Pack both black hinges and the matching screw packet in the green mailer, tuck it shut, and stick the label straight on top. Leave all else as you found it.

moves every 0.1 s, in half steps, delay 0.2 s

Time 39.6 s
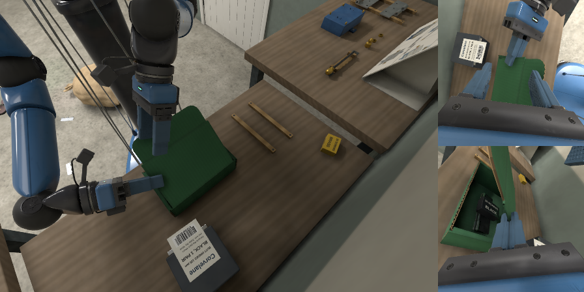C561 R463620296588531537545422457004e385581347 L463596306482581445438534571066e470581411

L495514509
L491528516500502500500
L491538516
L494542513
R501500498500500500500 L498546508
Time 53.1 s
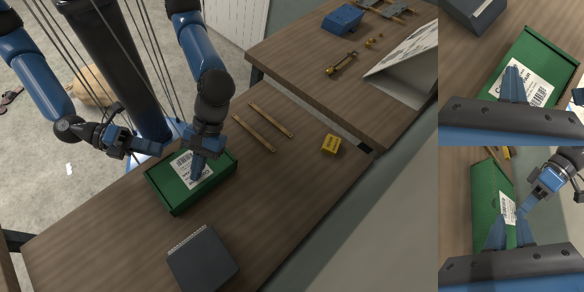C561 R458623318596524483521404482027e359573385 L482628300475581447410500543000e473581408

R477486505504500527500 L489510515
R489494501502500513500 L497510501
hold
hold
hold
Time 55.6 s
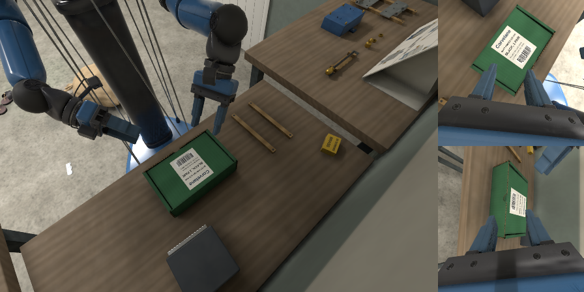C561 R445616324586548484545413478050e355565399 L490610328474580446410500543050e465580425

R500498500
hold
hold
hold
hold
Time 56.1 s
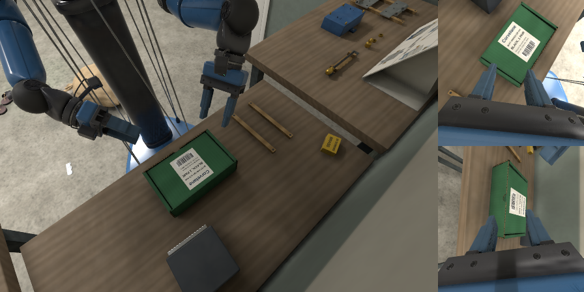C561 R445616324586548484545413478050e355565399 L494608330474581447410500543050e464580425

hold
R497500501
hold
hold
hold
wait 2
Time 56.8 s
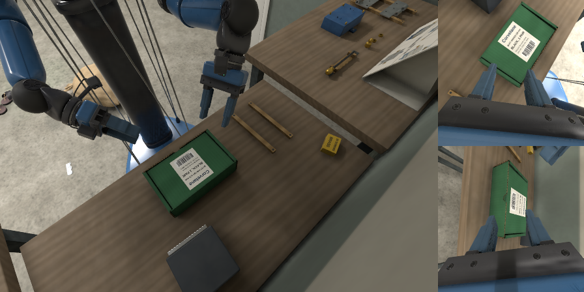C561 R445616324586548484545413478050e355565399 L494609330474581447410500543050e464580425

hold
hold
hold
hold
hold
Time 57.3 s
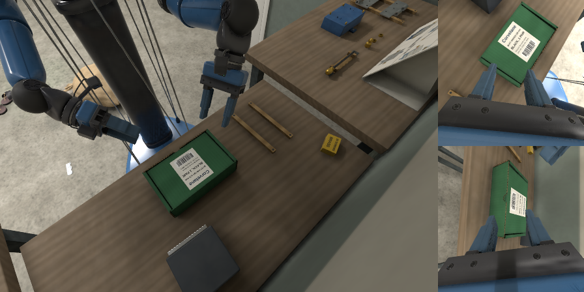C561 R445616324586548484545413478050e355565399 L494609330474581447410500543050e464580425

done
